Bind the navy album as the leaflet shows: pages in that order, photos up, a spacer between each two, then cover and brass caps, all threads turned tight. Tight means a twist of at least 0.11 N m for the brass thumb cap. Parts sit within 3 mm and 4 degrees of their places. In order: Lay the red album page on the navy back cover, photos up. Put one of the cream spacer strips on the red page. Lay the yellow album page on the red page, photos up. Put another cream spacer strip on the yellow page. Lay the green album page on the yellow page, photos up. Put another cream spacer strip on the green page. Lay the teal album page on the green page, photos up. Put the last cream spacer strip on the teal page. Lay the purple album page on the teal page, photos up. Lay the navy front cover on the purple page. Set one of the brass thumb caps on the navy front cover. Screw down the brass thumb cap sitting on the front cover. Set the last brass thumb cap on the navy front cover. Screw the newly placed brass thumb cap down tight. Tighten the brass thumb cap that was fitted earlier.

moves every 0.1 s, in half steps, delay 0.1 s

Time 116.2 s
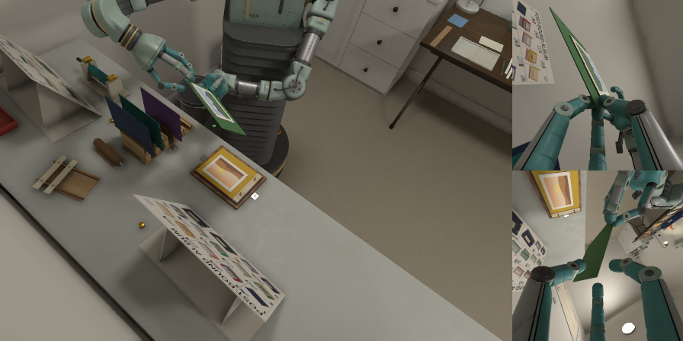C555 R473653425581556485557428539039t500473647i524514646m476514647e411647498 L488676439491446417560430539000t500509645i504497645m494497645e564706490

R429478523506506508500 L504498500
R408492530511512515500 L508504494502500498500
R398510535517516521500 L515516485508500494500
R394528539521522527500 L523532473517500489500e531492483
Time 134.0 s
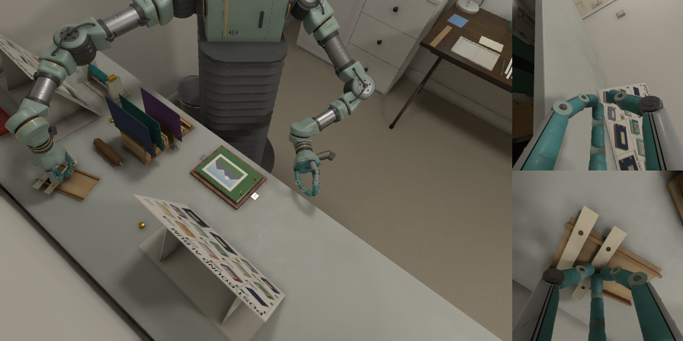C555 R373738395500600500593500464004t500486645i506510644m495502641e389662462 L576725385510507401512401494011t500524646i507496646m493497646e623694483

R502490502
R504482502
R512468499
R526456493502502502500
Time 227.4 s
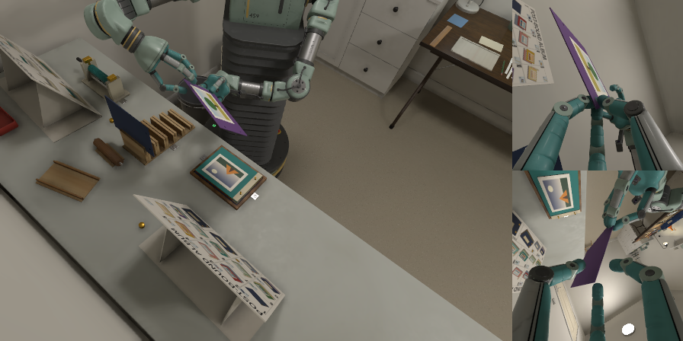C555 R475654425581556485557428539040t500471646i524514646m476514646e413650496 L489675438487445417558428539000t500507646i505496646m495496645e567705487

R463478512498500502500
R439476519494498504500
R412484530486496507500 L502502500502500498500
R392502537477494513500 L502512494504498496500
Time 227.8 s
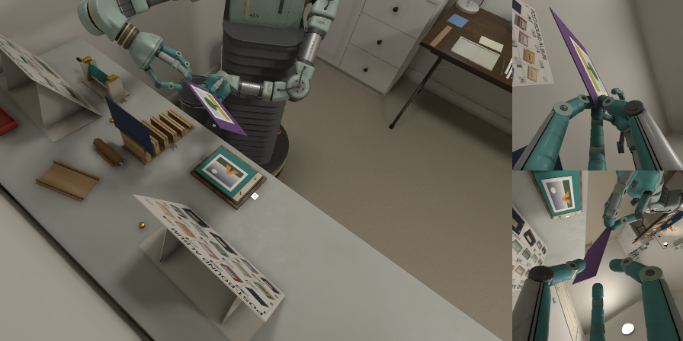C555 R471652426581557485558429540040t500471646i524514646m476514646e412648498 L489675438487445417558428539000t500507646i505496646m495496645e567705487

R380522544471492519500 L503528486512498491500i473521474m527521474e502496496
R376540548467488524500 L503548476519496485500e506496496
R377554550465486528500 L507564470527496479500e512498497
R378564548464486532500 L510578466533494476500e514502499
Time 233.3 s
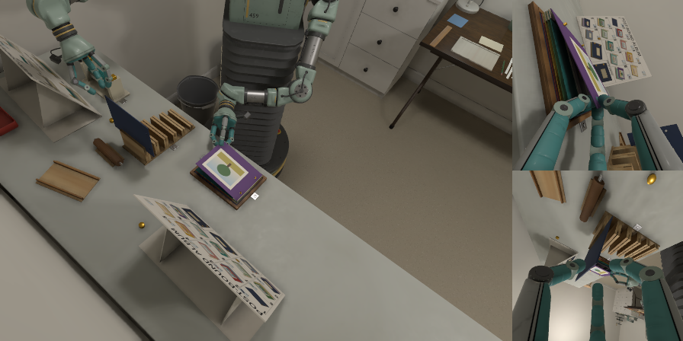C555 R404685445546581464563499578040t500472646i524514646m476514646e392651535 L499729432493508401511401491000t500509646i506496646m494497646e573715495

Lt500509498i499501499
Lt500510499i498499499m501499499
Lt500505502i498499500
Lt500501503
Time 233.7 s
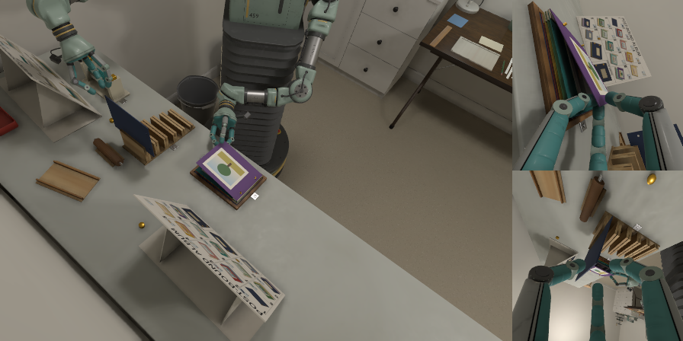C555 R404685445546581464563499578040t500472646i524514646m476514646e392651535 L499729432493508401511401491009t500523644i507497646m493497646e573715495

Lt500498503m502500500
Lt500498501
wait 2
L500498504
L498498506
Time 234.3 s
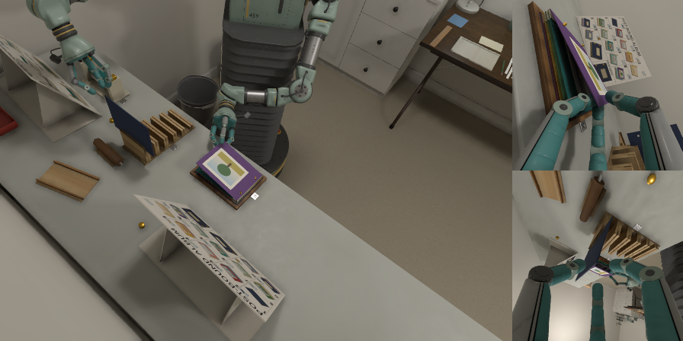C555 R404685445546581464563499578040t500471646i524514646m476514646e392651535 L499729432493508401511401491008t500521647i507497646m493497646e573715495

L492498510
L487496513
L483496517
L481496521e476496505
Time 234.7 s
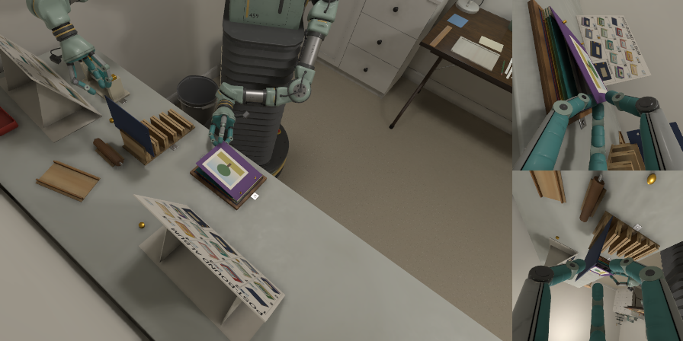C555 R404685445546581464563499578040t500472646i524514646m476514646e392651535 L498730433493508401511401491008t500521647i507497646m493497646e572715496

L483496527
L484494535
L494486544
L498472548498500502500
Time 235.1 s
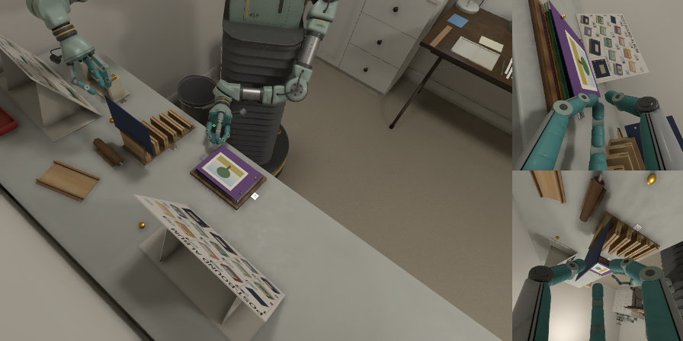C555 R404685445546581464563499578040t500471646i524514646m476514646e392651535 L494729437493508401511401491008t500521647i507497646m493497646e569715497

L503454528494500508500
L504440498485502513500e505488484
L502434460477504519500e506470464
L501430436469508525500
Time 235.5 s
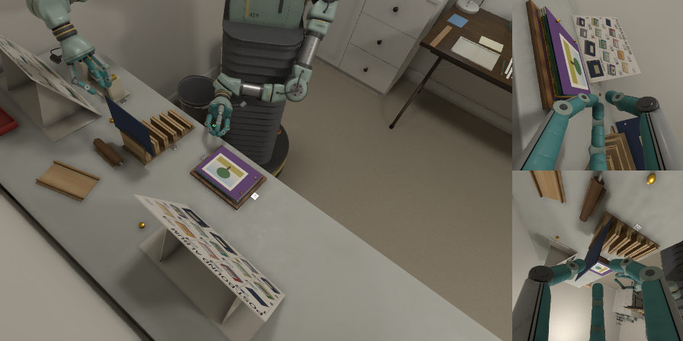C555 R404685445546581464563499578040t500472646i524514646m476514646e392651535 L494723441492504400515401495008t500521647i507497646m493497646e569717499

L499424434465508528500
L500414450461510530500
L501402480460512532500e503470470
L502394510461512530500e505478478
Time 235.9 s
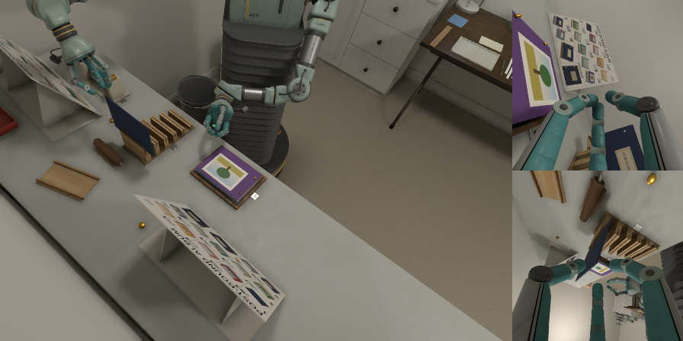C555 R404685445546581464563499578040t500472646i524514646m476514646e392651534 L494711431489484402529405512008t500521647i507497646m493497646e570711493

L502390538461514530500e507484484
L501392560459514528500
L501400572459516528500
L498412578461516526500
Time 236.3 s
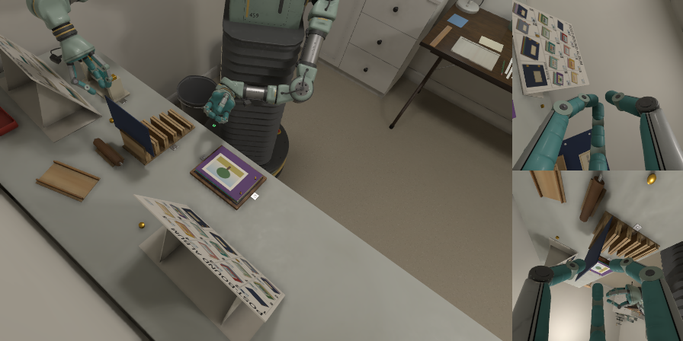C555 R404685445546581464563499578040t500472646i524514646m476514646e392651535 L494696435486465407543413526008t500521647i507497646m493497646e572709490

L499434568467516520500
L498452552473512515500
L498472532
hold
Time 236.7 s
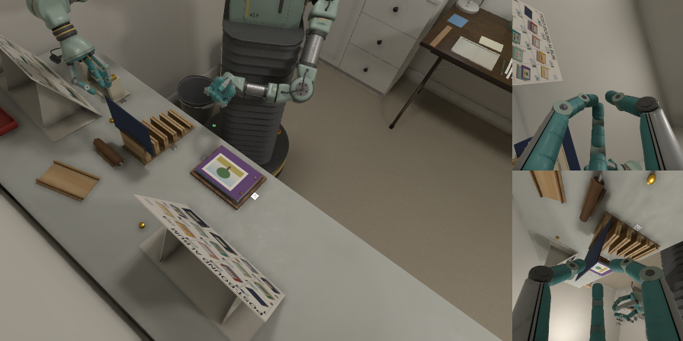C555 R404685445546581464563499578040t500472646i524514646m476514646e392650535 L493684446484446418556426538008t500521647i507497646m493497646e573710491

L502494508496502502500
hold
hold
hold
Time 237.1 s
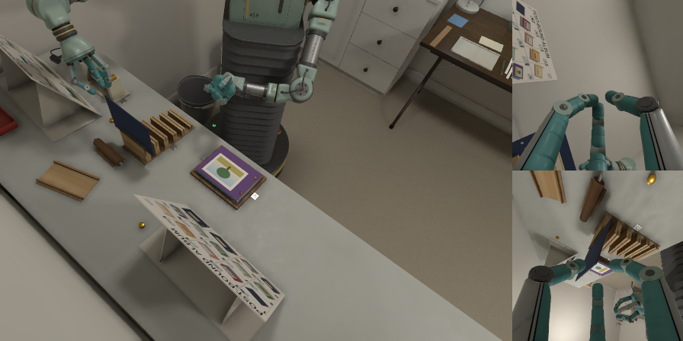C555 R404685445546581464563499578040t500472646i524514646m476514646e392651535 L493683447484443419557428539008t500521647i507497646m493497646e572710491

Lt500498500i509494500m490494500
Lt500506500i517490500m483489500
Lt500507500i516490500
hold
hold
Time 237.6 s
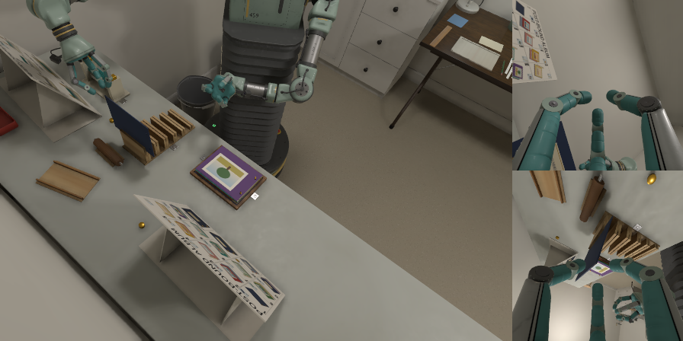C555 R404685445546581464563499578040t500472646i524514646m476514646e392650535 L493683447484443419557428539025t500523647i516491646m484491646e573710491

hold
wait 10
R506500500t500505500i497498500m503498500
R508506496
R516518491i497498500
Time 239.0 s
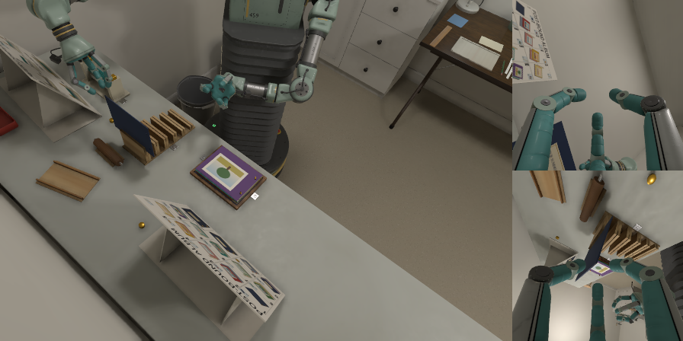C555 R404685445546581464563499578039t500472646i524514646m477514646e392651535 L493683447484443419557428539039t500528647i524486646m476486646e573710491

R521526485t500505500i497498500m503498500
R525534483500498500500i497498500m503498500
R525534483t500504500i497498500
R521530487t500505500i496498500m503498500
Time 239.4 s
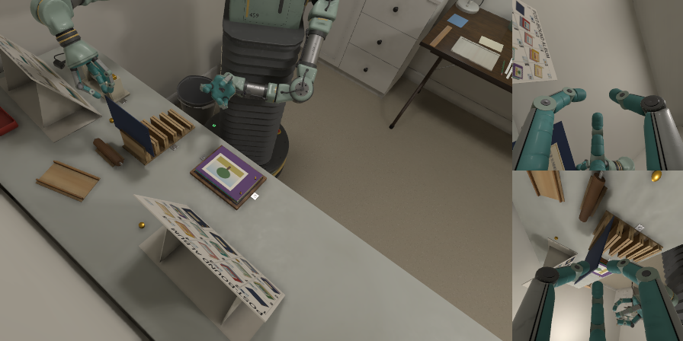C555 R406689443546581464563499578029t500479646i520512646m480511646e392652533 L493683447484443419557428539039t500528647i524486646m476486646e573710491

R516522491m503498500
Rt500504500i496498500m503498500
R508504498t500505500i496498500m503498500
Rm503498500
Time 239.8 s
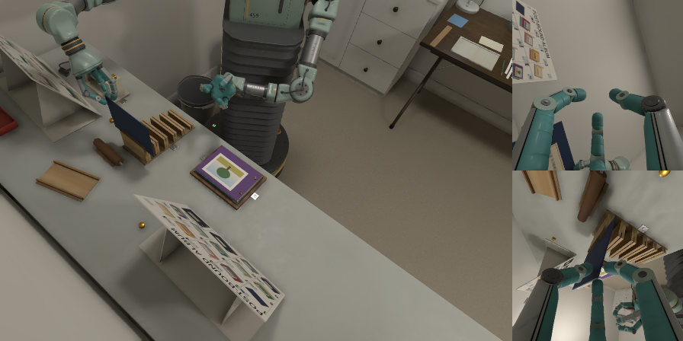C555 R409693441547581464562499578021t500483646i517510646m483510646e393653532 L493683447484443419557428539039t500528647i524486646m476486646e573710491

Rt500505500i496498500m503498500
Rt500505500i496498500m504498500
Rt500505500i496498500
Rt500501500i496498500m504498500
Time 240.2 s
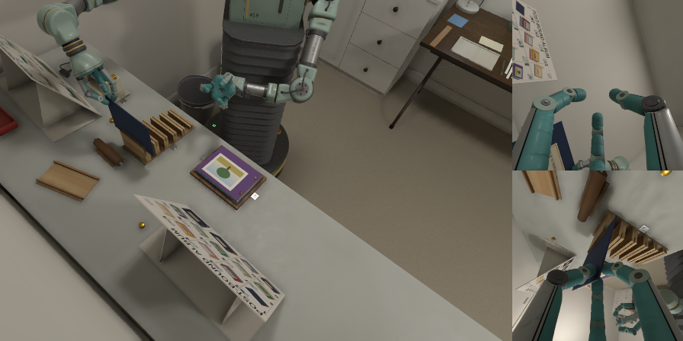C555 R409693441546581464562499578011t500489647i512507646m487507646e393654531 L493683447484443419557428539039t500528647i524486646m476486646e573710491

Rt500499500i500499500m504497500
Ri501500500m504497500
Rm505497500
Rm505497500
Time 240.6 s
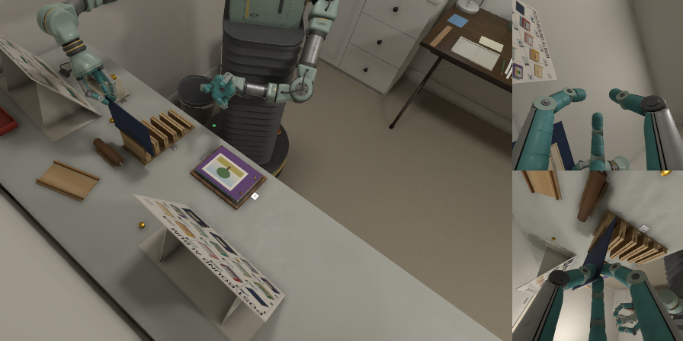C555 R409693441546581464562499578008t500489647i511507647m490506647e393654531 L493683447484443419557428539039t500528647i524486646m476486646e573710491

R502496502m506496499
R502488502t500511495i487492493m513492492
R504478502t500521488i476486483m523486481
R510460500500502498500t500528481i469482474m529481470
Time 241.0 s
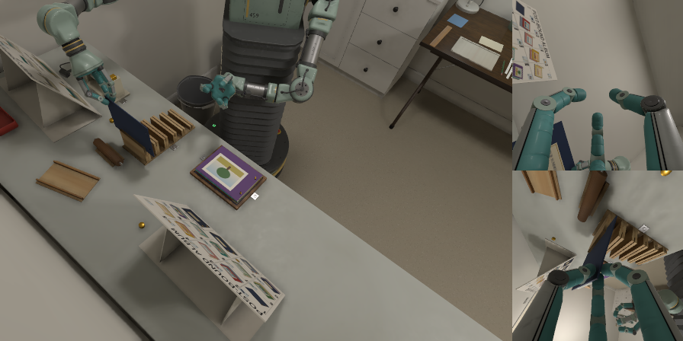C555 R409693441546581464562499578004t500489647i510506646m495505647e393654531 L493683447484443419557428539039t500528647i524486646m476486646e573710491

R518444499502504496500m528481472
R538432492508508490500
R561428485513510487500
R585430476519516479500
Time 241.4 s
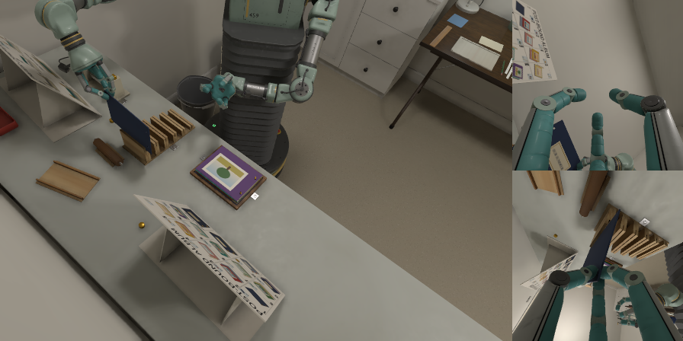C555 R410688440547581464563498577000t500492646i506504644m496504646e393652530 L493683447484443419557428539039t500528647i524486646m476486646e573710491

R604434469523518473500
R614438465525520471500m529481472
R620442462525520469500
R622444460525518469500
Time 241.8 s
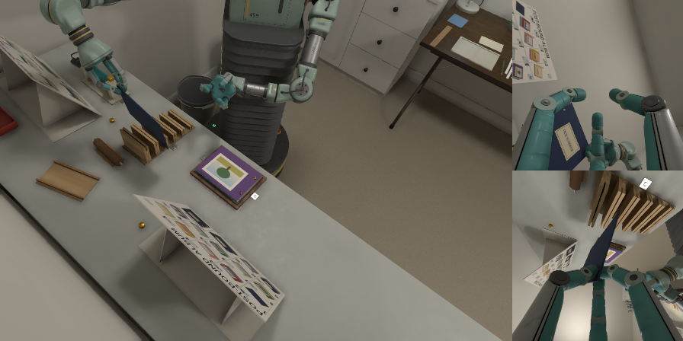C555 R425677436554578469569481570000t500492646i506504644m496504646e396650522 L493683447484443419557428539039t500528647i524486646m476486646e573710491

R624446458526518467500
R624446460528516467500
R624446462528516467500
R624444468528512465500
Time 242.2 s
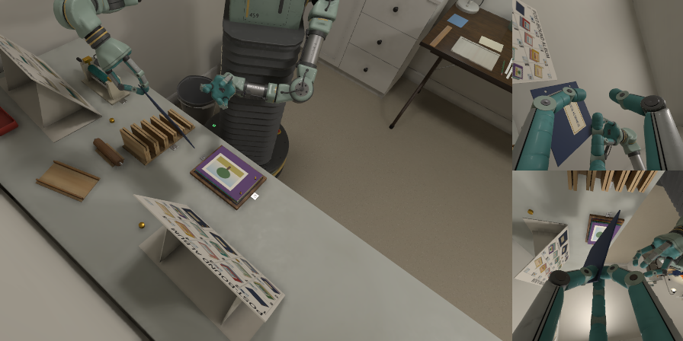C555 R444669429564573474570460559000t500492646i506504644m496504646e402650511 L493683447484443419557428539039t500528647i524486646m476486646e573710491

R621442476528510465500
R615442485526508467500
R604444497523506469500
R584452504519504475500
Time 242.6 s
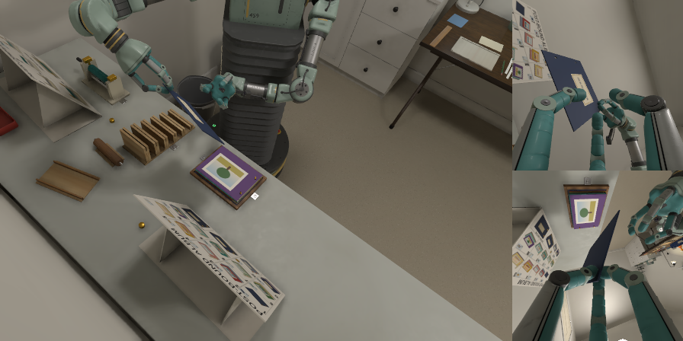C555 R462660424574564480564440547000t500492646i506504644m496504646e409650501 L493683447484443419557428539039t500528647i524486646m476486646e572710491

R562462509515502481500
R538476508t500525484m529481471
hold
hold
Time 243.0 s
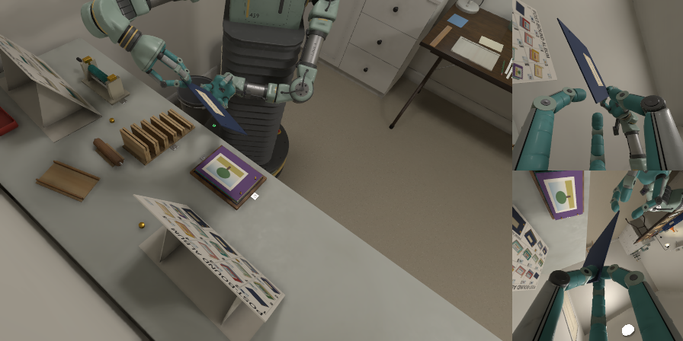C555 R473654425581557484558429540000t500492646i506504644m496504646e413651497 L493683447484443419557428539039t500528647i524486646m476486646e572710491

hold
hold
L498494502500498502500t500495500i497502500m504502500
L494492500500496504500
L486486495502494506500t500495500i497502500
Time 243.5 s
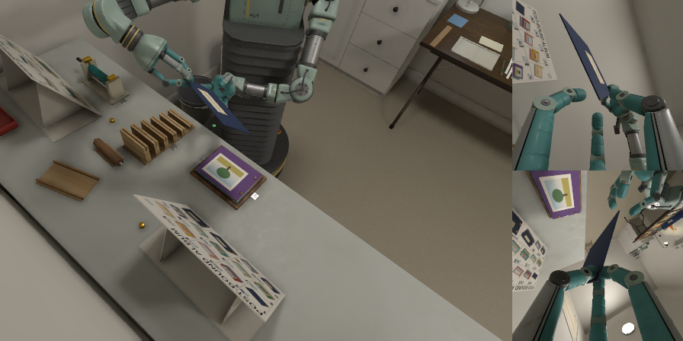C555 R474654425581556484557428539000t500492646i506504644m496504646e413651497 L493683447484443419557428539038t500527647i524486646m477486646e572710491

L482482491504492508500t500495500i496502500m504502500
L481476483504492508500t500495500m504502500
Rm530481470 L483474477504492508500t500495500i496502500m504502500
L487474473t500495500i496502500m504503500
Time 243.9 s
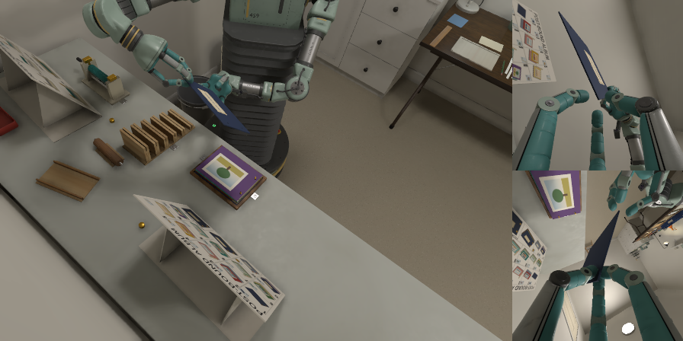C555 R474654425581556484557428539000t500492646i506504644m496504646e413651497 L490681446489444418558429540027t500520647i519489646m481489646e567710492

Rm529481472 L493474474t500495500m504503500
L497478478t500495500i496502500m504503500e489474481
L499482482t500495500i496502500m504502500e493476482
Lt500495500i496502500m504502500
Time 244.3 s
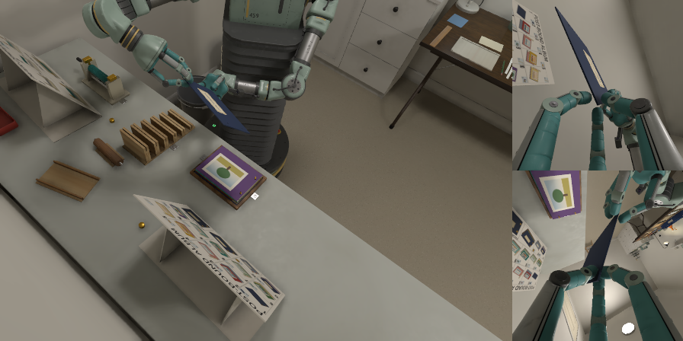C555 R474654425581556484557428539000t500492646i506504644m496504646e413651497 L488677441492444417559430541016t500514647i516491646m486492646e564707491

Lt500495500i496502500m504502500
Rt500524484 Lt500495500i496502500m504503500
Lt500500499i496503500m500501500
Li496503500
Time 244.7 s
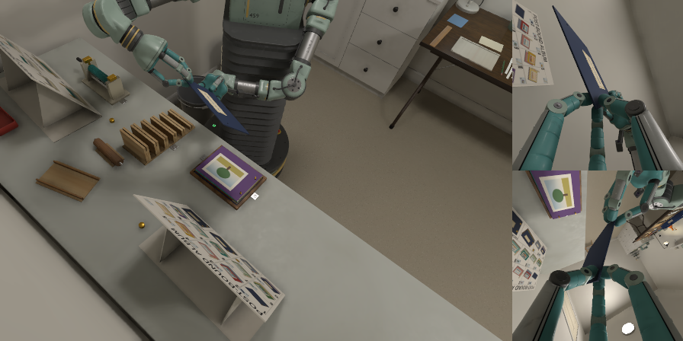C555 R474654425581556484557428539000t500492646i506504644m496504646e413651497 L488676440492444417559430541008t500509647i512493647m490493647e563705489

Lt500501499i495504499m499500499
Li495503500
Lt500494497i493504496m508505496
Lt500483491i482511486m520512487
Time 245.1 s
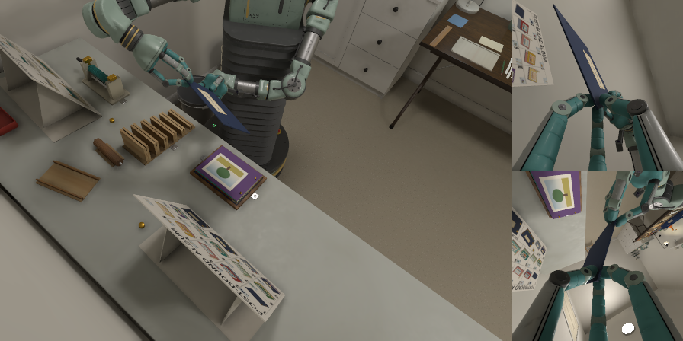C555 R474654425581556484557428539000t500492646i506504644m496504646e413651497 L488676440492444417559430541006t500511647i508495647m489494646e563705489

Lt500475484i473517475m529517477
Lt500474482i473518474m528517476
hold
Li474518475m528517475
hold
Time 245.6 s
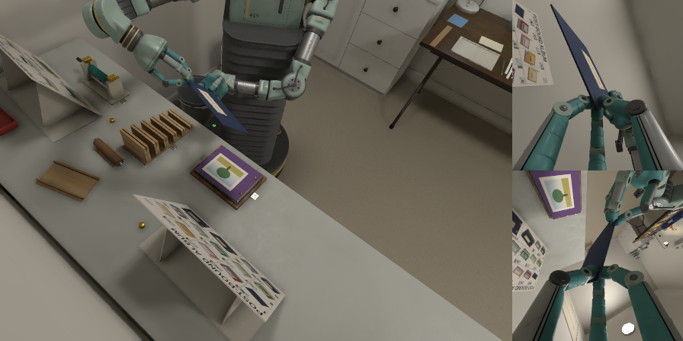C555 R474654425581556484557428539000t500492646i506504644m496504646e413651497 L488676440492444417559430541000t500508645i504496645m494496644e563705489

hold
L504498504
hold
hold
Li475519475
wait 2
Rt500513493i485491490m516490488
Rt500501500i499500500m501500500
Rt500499500i501501500m499501500
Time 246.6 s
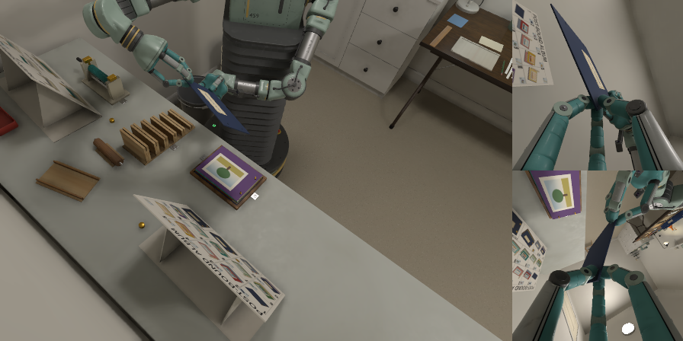C555 R474654425581556484557428539000t500491646i506505644m496505646e413651497 L488676440492444417559430541000t500508645i505496645m494496644e563705489

Rt500498500i502501500m498501500
Rt500497499i503501499m497501499 Lt499475483i475520476
Rt500493499i507503500m491504499
Rt500486499i511506501m487506500
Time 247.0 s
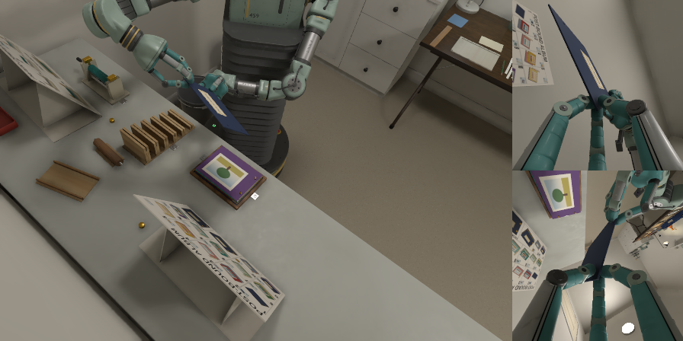C555 R474654425581556484557428539006t500487647i509506645m493506646e413651497 L488676440492444417559430541000t500508645i505496645m494496644e563705489

Rt500489500i510505502
Rm492503501
Rt500499501
Lt499475483i476521476
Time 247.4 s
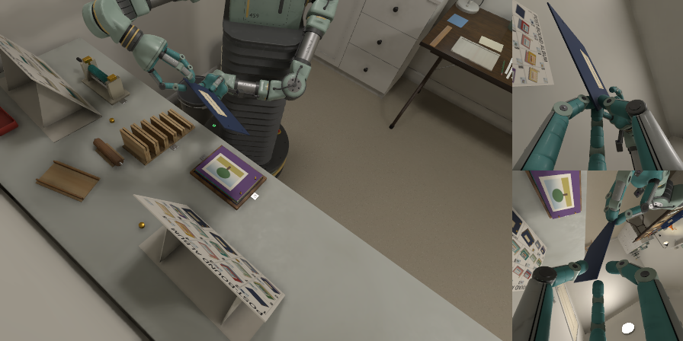C555 R474654425581556484557428539030t500476646i519512646m481512647e413651497 L488676440492445417559430541000t500508645i505496645m494496644e563705489

Ri501500500
R498492504
R486484507
R467478514500500502500
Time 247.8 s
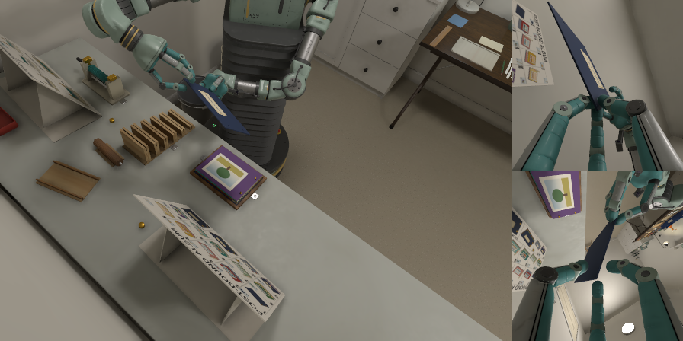C555 R474653425581556484557428539031t500476647i520512646m480512647e413651497 L488676440492445417559430541000t500508645i505496645m494496644e563705489

R447476528500498506500
R432486545499496514500 L504502500502500498500
R421502564499494522500 L506508496506500496500
R418522580499494528500 L512522491512500491500
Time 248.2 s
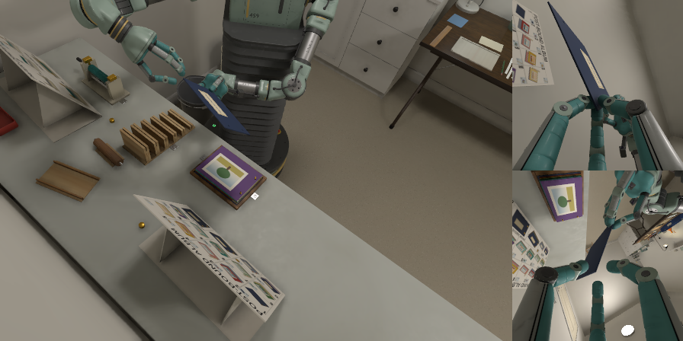C555 R466651429579559485559430540031t500476647i520512646m480512647e410648499 L488677440492445417559430541000t500508645i505496645m494496644e563705489

R420540592498492534500 L517538483519498485500
R423554600500490536500 L523554477527498479500t499475483i477522476
R425562603500488538500 L527564475533496474500t499475483
R425566603500488538500 L531572475537496470500t499475483e542506494
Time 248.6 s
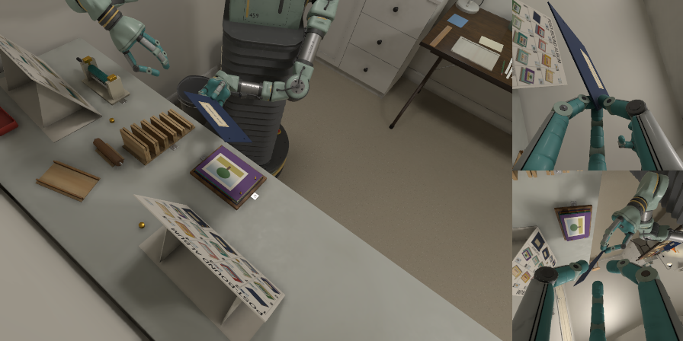C555 R452658442569572487569442543031t500476647i520512646m480512647e402646511 L490683437488455412552422533000t500509645i505496645m495496644e567706489

R425568603500486538500 L533574480538494468500t499475483e540506494
R425568603500486536500 L533576484538494468500t499475483e534506498
R425570603500486536500 L531576489538492468500t499475483e526510501
R423570600500486536500 L528576495538490468500t498475483e518512507
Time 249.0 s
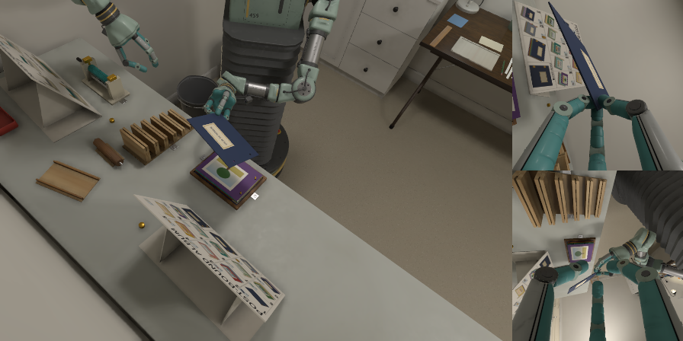C555 R440669458554584491576456548031t500476647i520512646m480512647e395646525 L495696433485476404537409517000t500509645i505496645m495496644e573708488

R425572601500486536500 L524574501536490468500t498475483e508512510
R425572599502486536500 L520574505533490470500t498475483i478523476e499514514
R425572599502486534500 L514572507529490471500t498475482e491514514
R425572599502486534500 L510568508525490477500t498475483e487514515
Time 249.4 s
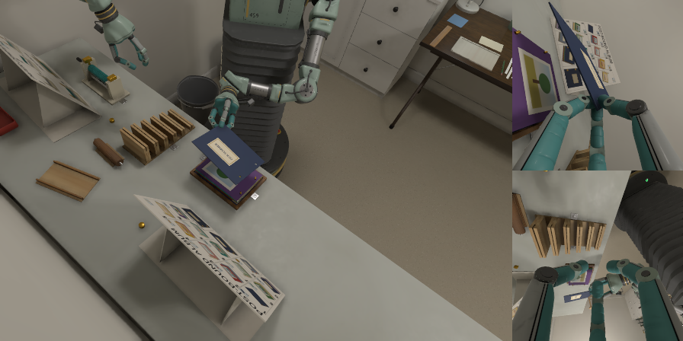C555 R429679471540591494579469553031t500476647i520512646m480512647e390647540 L498707432488494401523403503000t500509645i505496645m495496644e576710490

R423572598502484534500 L506560506517492485500t498475483e487512513
R423572598502484534500 L504548504510496490500t498475483
R423572598502484534500 L504536504t498475483
R427570597502484534500 L502522504t498475483
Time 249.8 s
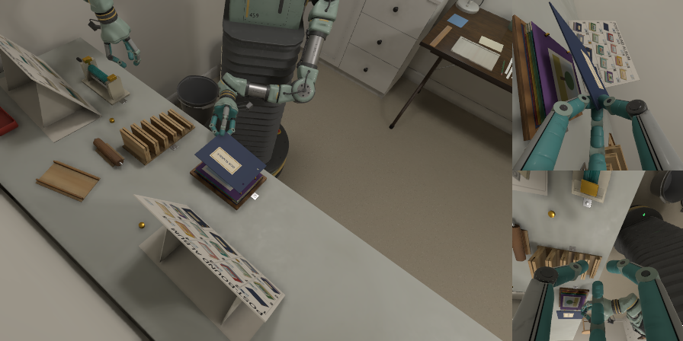C555 R415693488521598498578484560031t500476647i520512646m480512647e388647555 L499718433492507401512401492000t500509645i505496645m495496644e574712492

R432564591500486532500 Lt498475483i478523477
R442554579501488528500 L502502502t498475483
R455542562501490522500 Lt498474483
R470526541 L502498502t498474483
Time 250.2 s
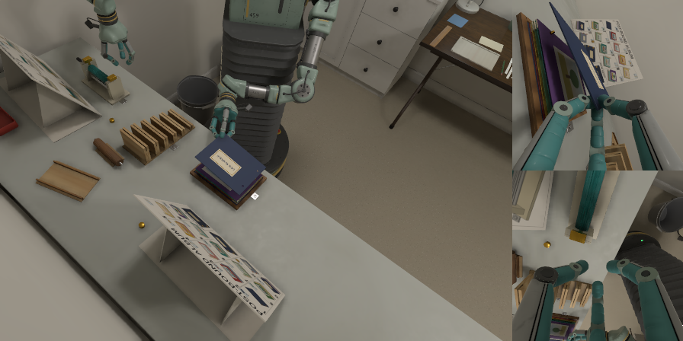C555 R405702500507600499576495565031t500476647i520512646m480512647e389645570 L499720433492508401512401491000t500509645i505496645m495496644e574713493

R485514523502496508500 Lt498474482i479523477
Lt498474482
Lt498474482
Lt498474482
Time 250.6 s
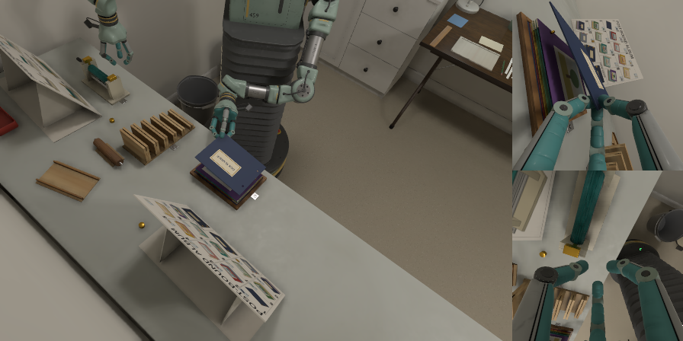C555 R400706505500600500574499567031t500476647i520512646m480512647e390644574 L499721433492508401512401491000t500509646i505496645m495496644e574713493

R502496502 Lt498474482
Lt498474482
Lt498474482
Lt498474482
L502496500t498474482
Lt498474482i480523478
Lt498474482
Lt498474482
L502496502t498474482
Lt498474482
Lt498474482
Lt498474481
L502498502t498474482
L502502502t498474482
L502508500500500502500t498474482
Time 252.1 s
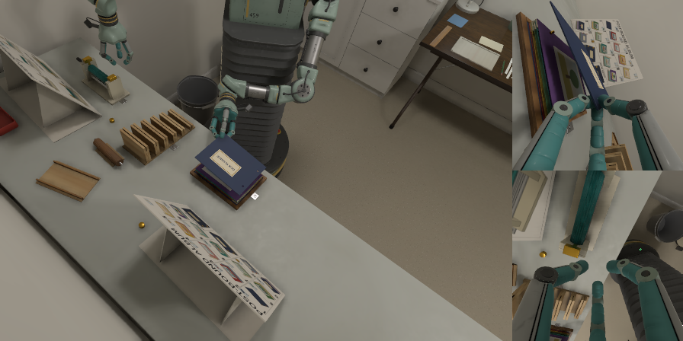C555 R400706505500600500574500567031t500476647i520512646m480512647e390644574 L499721433492508401512401491000t500509646i505496645m495496644e574713493

L502516500500502504500t497474482i481524479
L502518500498502506500t497474482
L502520500t497474482
L502516500498502504500t497474482
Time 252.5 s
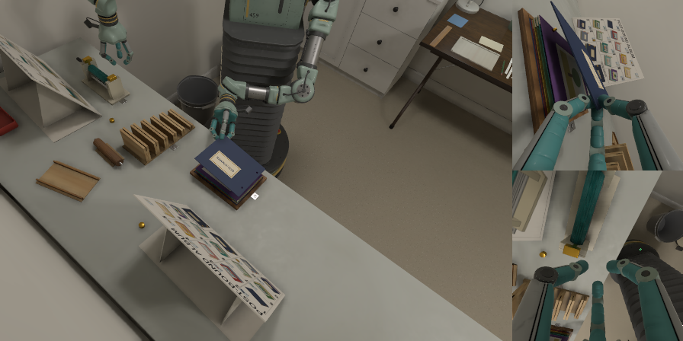C555 R400706505500600500574500567031t500476647i520512646m480512647e390644574 L499723433491508401513401491000t500509646i505496645m495496644e574713494

L502512500t497474481
L502506500t497474481
Lt497474481
Lt497474481
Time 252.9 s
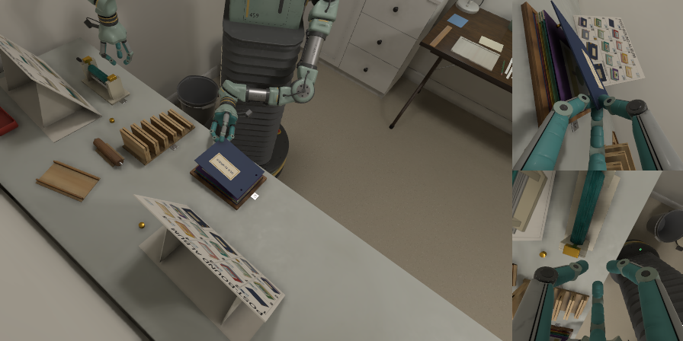C555 R400706505500600500574500567031t500476647i520512646m480512647e390644574 L499725433491507401515401492000t500509645i505496645m495496644e575714494

Lt497474481
Lt497474481
Lt497473481i481524479
Lt497473481
L502498502500500502500t497473481i482524479
L502500502t497473481
L502504502502500504500t497473482
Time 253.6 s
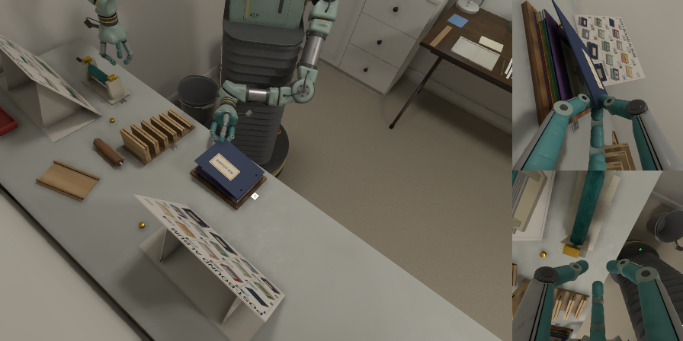C555 R400706505500600500574500567031t500476647i520512646m480512647e390644574 L499726433490507401515402492000t500509645i505497645m495496644e575714494

L502506502t497473481
L502508502t497473481i482524480
L502510502t497473481m526516476
L502508502t497473481
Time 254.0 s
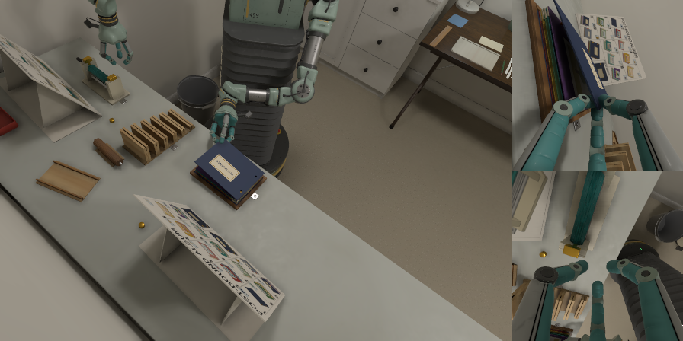C555 R400706505500600500574500567031t500476647i520512646m480512647e390644574 L499727432490508401517402491000t500509645i506497645m495496644e575714495

L502506502t497473481
Lt497473481
L502500502t497473481
Lt497473481
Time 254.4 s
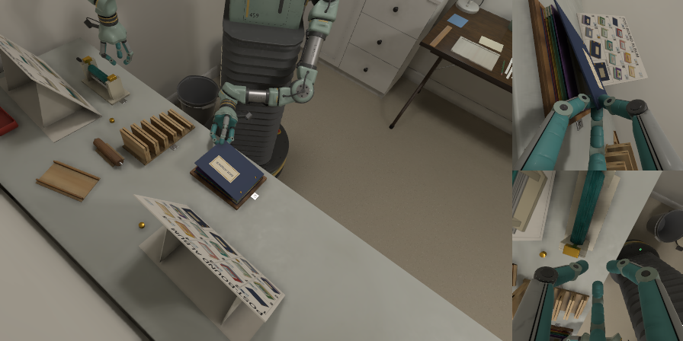C555 R400706505500600500574500567031t500476647i520512646m480512647e390644574 L499728432490508401517402491000t500509645i506497645m495496644e575715495

Lt497473481
Lt497473481
Lt497473481
Lt497473481
Lt497473481i483524480
Lt497473481
Lt497473481
L500496504t497473481
